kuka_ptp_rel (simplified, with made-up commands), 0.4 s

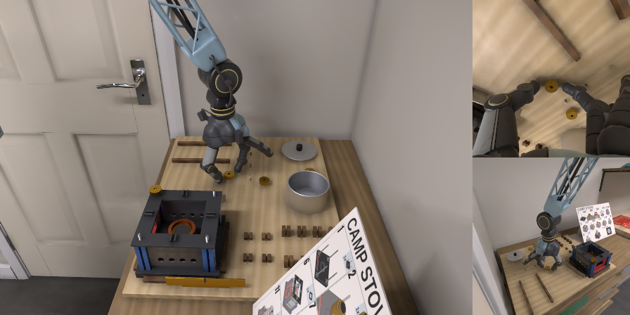R joints -28 49 -4 103 6 26 -14, 670 287 41, 4 1 -100, 82 57 4, 42, tips 0 -34 176, 30 125 157, 0 31 178, -30 124 157. Torso joints 589. Base. Camera 646 -483 634, 5 81 -58, 100 -7 -2

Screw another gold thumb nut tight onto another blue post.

PTP_REL {A1 0.00, A2 0.11, A3 0.01, A4 -0.09, A5 -0.02, A6 -0.01, A7 0.03}
GRIP(40.0)
SET_thumb({thumb_x 0.0, thumb_y 2.3, thumb_z -0.1})
SET_middle({middle_x 0.0, middle_y -1.1, middle_z 0.0})
